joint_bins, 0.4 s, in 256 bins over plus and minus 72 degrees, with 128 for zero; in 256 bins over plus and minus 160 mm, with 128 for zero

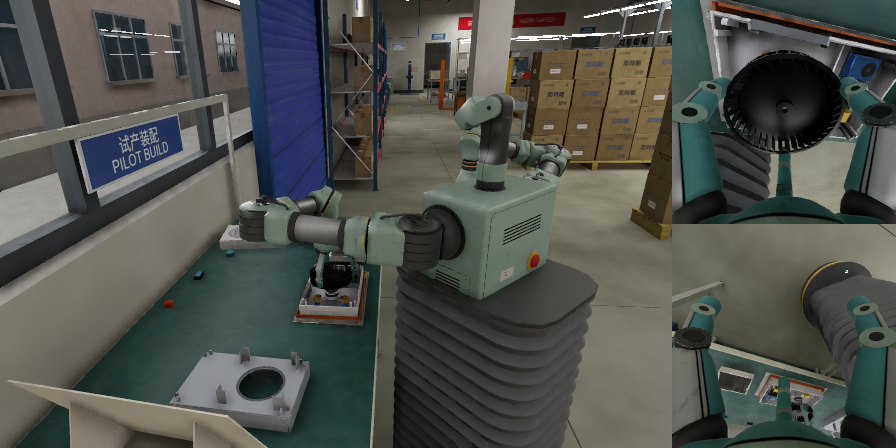R joints 101 75 -80 133 -120 129 65, 325 -344 1044, 1 0 -100, -63 78 0, 142, tips 0 -82 147, 71 41 146, -71 41 146. L joints 94 40 -99 117 -121 97 43, 442 159 929, 4 -4 -100, 100 -7 4, 124, tips 0 72 147, 60 -34 147, -60 -34 147. Torso joints 358. Base. Camera -508 827 1545, 75 -55 -36, -60 -80 -3

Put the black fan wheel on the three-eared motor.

128 128 128 128 128 128 128 255 128 128 128 128 128 128 128 128 128 126 128 127 129 126 127 129 196 128 128 128 128 128 128 128 128 128 128 128 128 128
